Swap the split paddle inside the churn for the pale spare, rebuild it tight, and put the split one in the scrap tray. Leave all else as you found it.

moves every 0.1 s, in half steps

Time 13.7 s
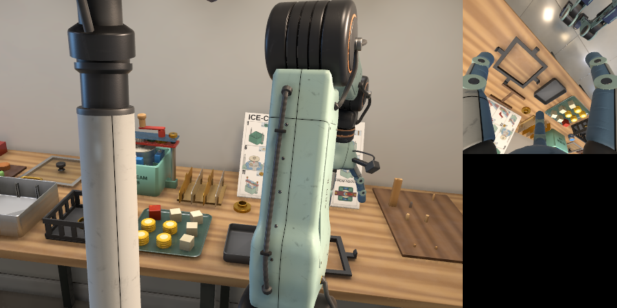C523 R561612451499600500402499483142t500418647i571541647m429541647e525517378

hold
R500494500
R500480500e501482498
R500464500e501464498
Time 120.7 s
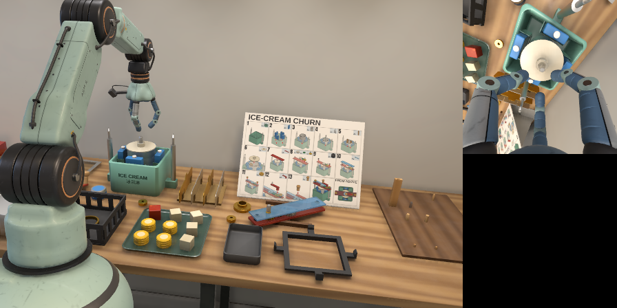C523 R428616573500600499516501599040t500472647i524514647m476514646e419524491

R488506505
hold
R500500500500500500500
hold
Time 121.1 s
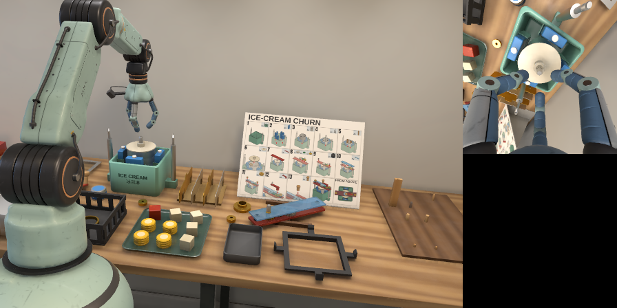C523 R427616573500600500514500599040t500472647i524514647m476514646e418525491

R500502500
R502512501
R502528501
R501550498
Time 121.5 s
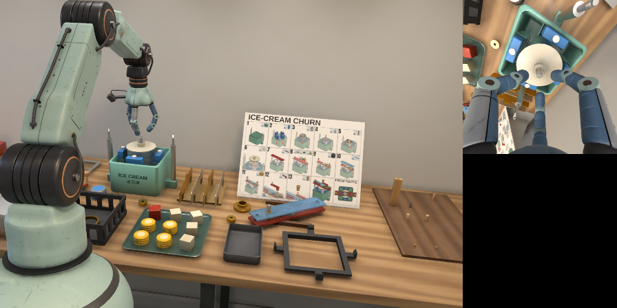C523 R427621574500600500514500599040t500472647i524514647m476514646e418526492

R501562498
R500556500499500502500
R500536500
R500518500
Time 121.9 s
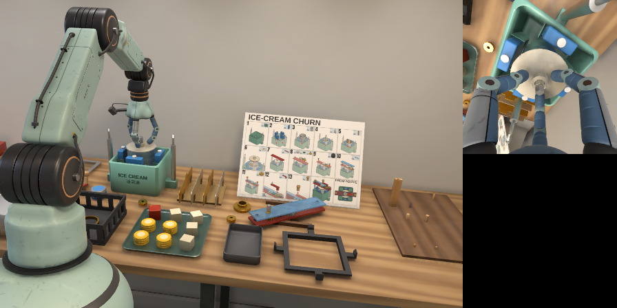C523 R427631573499600499514501599040t500472647i524514647m476514646e419529496

hold
hold
Rt500506500i495497500m504497501
Rt500512500i490494500m509494501
Rm510494500
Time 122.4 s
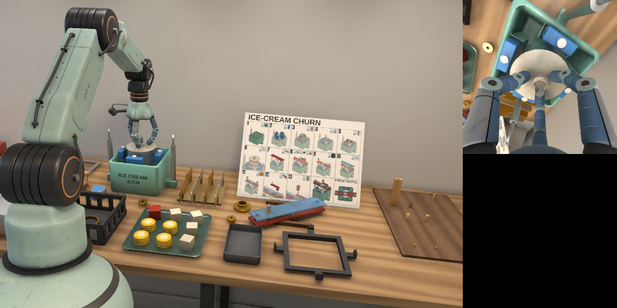C523 R427631573499600499514501599031t500477647i520512647m479512647e419530496

Rt500504499i494497498m505497498
Rt500506496i491495495m508495495
Rt500508496i489493494m511494494
Rt500507497i492495496m508496496
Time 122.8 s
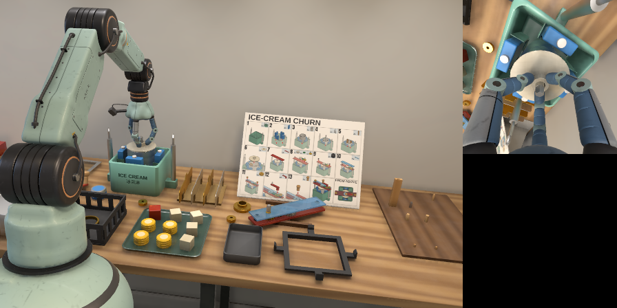C523 R427631573499600499514501599022t500481646i516509646m483509646e419530496

hold
hold
R500486500
R500470500
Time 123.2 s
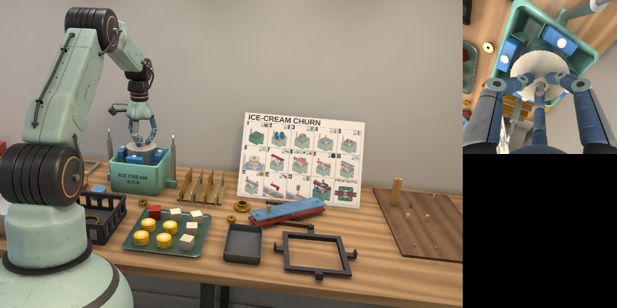C523 R427630573499600499514501599022t500481646i516509646m483509646e418529495

R501450498
R501434498
R507430495
R516440487t500507497i491494495m509495496
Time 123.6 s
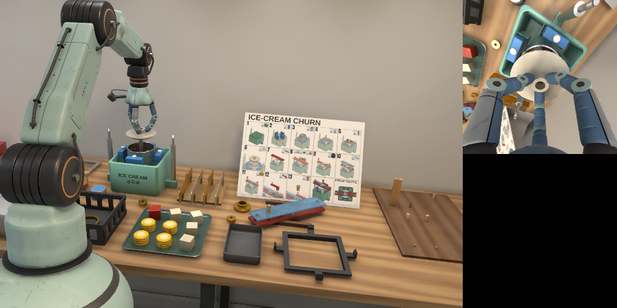C523 R428617573499600499514501599022t500481646i516509646m483509646e418525491

R538458475t500508497i490494495m510495496
R561476457t500509496i488493494m511494495
R584486443
R596492435
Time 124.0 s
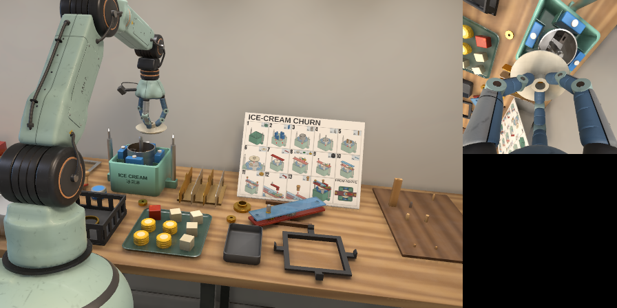C523 R440611564499600500514501599022t500482646i516509646m483509646e423518484

R600504433
R601514432
R598526432
R597534433
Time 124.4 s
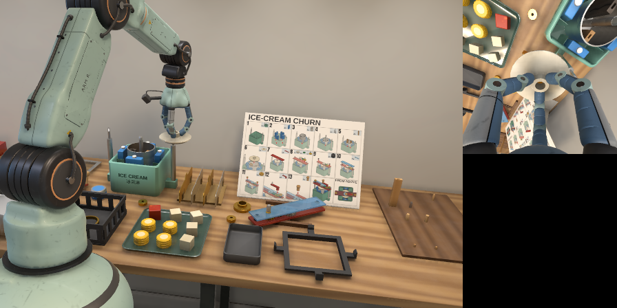C523 R460613551498600500514500599022t500482646i516509646m483509646e430514477

R599538435
R597538436
R595538436
R596538435
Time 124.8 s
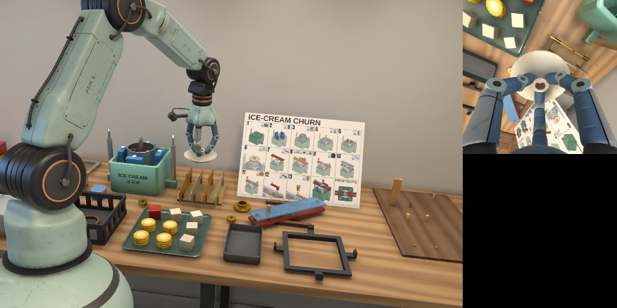C523 R484622534498600500514500599022t500482646i516509646m483509646e439515474

R597538433500500497500
R597538433
R595538436
R597538436
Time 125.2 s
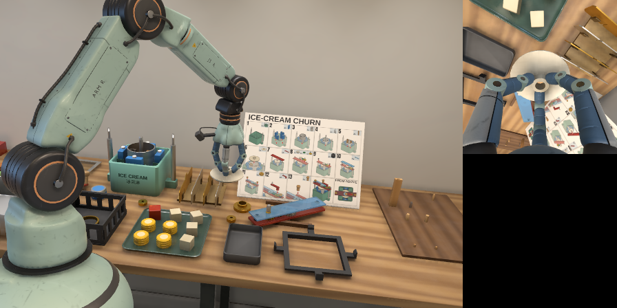C523 R505630520499600500514500599022t500482646i516509646m483509646e450519472

R599538435
R596538435
R596538435
R597538436
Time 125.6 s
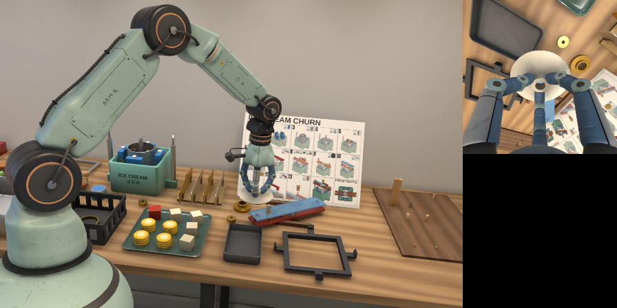C523 R527639505499600500514500599022t500482646i516509646m483509646e465526470

R596536438
R596538435
R597538433
R596538435
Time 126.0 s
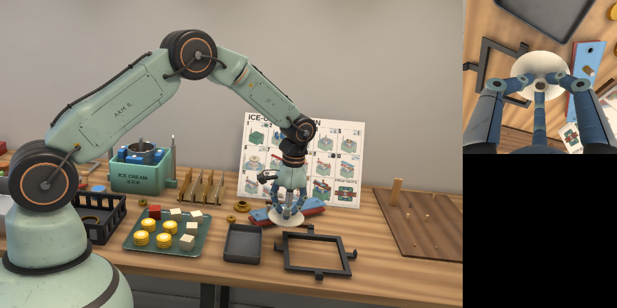C523 R548648490499600500514500599022t500482646i516509646m483509646e480538464

R589540440
R581546446
R554552465
R530554481
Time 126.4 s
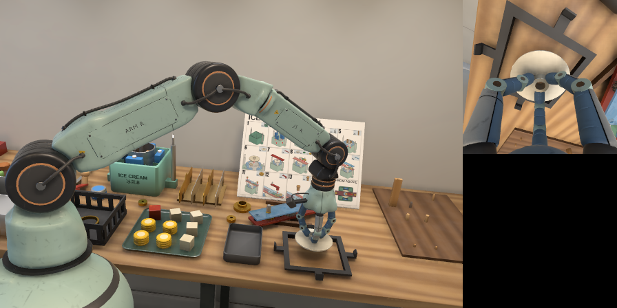C523 R565658479499600500514500599022t500482646i516509646m483509646e492552459

R512544495
R503532500t500507497i491495496m508495496
R500518500t500502499i497498499m503498499
R500506500t500499500i501500500m499501500
